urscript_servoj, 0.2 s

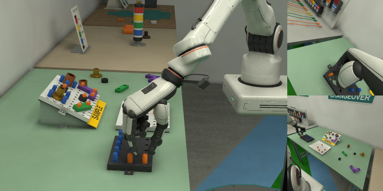R joints -58 46 72 -50 46 53, 537 620 59, -1 -1 -100, 96 29 -1, 6, tips 21 47 176, 22 86 178, 9 62 105, -14 57 94, -30 55 85. Torso joints 470. Camera 595 1799 591, -4 -95 -31, -100 3 3
servoj([-1.0042, 0.8018, 1.2506, -0.8691, 0.7995, 0.9317])
rq_move(244)
set_thumb([0.021, 0.047, 0.176])
set_index([0.022, 0.086, 0.178])
set_middle([0.009, 0.062, 0.105])
set_ring([-0.014, 0.057, 0.094])
set_little([-0.030, 0.055, 0.085])
set_torso([0.470])

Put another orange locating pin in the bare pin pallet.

servoj([-1.0049, 0.8187, 1.2560, -0.8816, 0.7777, 0.9629])
rq_move(255)
set_thumb([0.021, 0.051, 0.176])
set_index([0.023, 0.081, 0.178])
set_middle([0.008, 0.062, 0.105])
set_ring([-0.014, 0.057, 0.093])
